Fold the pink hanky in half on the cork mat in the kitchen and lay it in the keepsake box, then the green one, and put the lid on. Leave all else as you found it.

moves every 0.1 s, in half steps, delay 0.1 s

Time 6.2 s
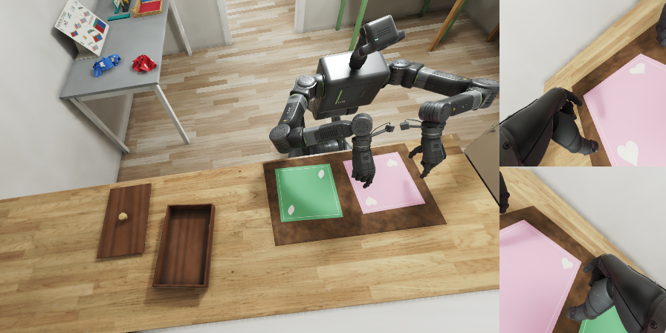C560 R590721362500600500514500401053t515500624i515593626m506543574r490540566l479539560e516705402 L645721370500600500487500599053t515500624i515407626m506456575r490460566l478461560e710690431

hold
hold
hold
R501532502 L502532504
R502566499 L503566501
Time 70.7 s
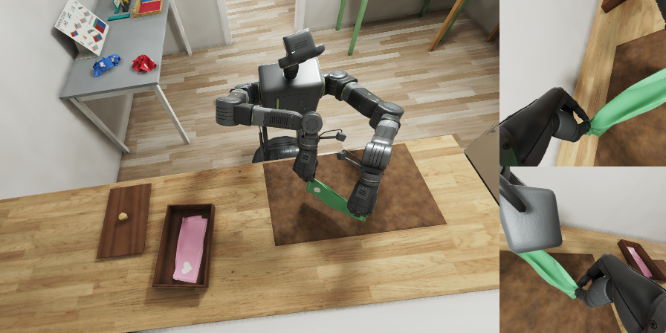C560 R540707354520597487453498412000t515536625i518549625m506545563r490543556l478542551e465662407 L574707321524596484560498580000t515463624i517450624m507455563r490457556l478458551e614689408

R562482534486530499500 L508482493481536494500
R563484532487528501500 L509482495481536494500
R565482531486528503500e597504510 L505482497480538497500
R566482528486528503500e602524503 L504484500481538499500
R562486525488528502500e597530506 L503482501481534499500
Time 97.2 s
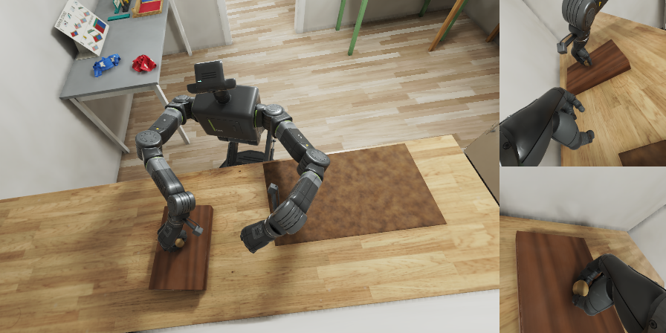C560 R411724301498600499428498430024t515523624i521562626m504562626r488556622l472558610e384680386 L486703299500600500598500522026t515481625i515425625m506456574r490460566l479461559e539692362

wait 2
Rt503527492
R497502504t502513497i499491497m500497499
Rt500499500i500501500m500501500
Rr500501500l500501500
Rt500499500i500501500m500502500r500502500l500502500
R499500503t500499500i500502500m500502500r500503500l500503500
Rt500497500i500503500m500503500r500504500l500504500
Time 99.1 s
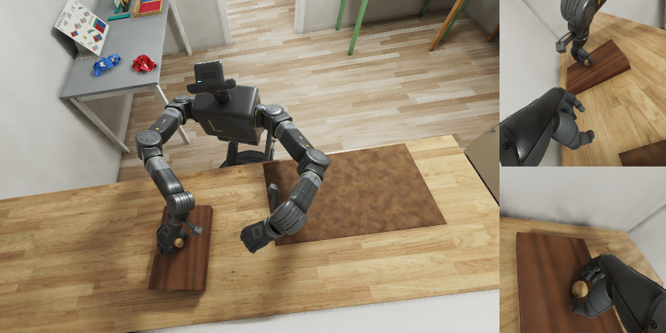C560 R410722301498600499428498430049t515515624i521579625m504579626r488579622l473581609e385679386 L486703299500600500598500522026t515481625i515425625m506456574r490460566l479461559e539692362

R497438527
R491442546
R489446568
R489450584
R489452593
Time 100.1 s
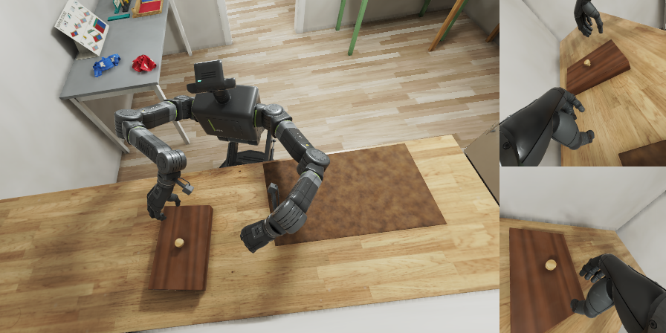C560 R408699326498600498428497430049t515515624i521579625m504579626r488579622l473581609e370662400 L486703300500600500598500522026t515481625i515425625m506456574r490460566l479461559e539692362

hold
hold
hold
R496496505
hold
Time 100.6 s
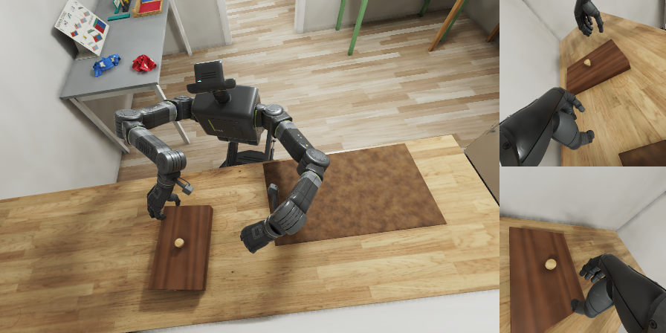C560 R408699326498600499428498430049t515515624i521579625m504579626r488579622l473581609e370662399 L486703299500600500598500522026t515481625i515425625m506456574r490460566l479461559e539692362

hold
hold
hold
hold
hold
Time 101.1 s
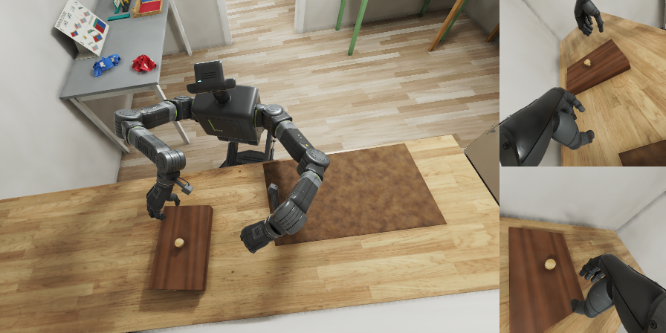C560 R408699326498600499428498430049t515515624i521579625m504579626r488579622l473581609e370662400 L486703299500600500598500522026t515481625i515425625m506456574r490460566l479461559e539692362

hold
hold
hold
hold
hold
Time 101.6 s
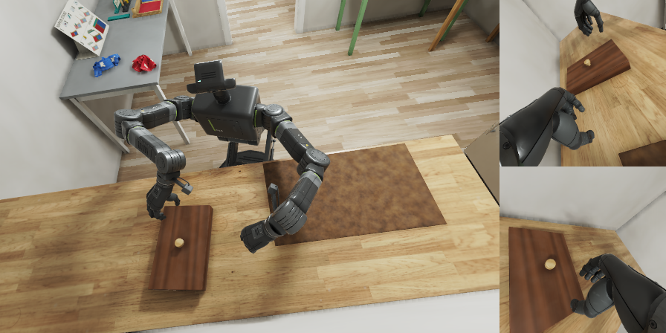C560 R408699326498600499428498430049t515515624i521579625m504579626r488579622l473581609e370662400 L486703299500600500598500522026t515481625i515425625m506456574r490460566l479461559e539692362

done
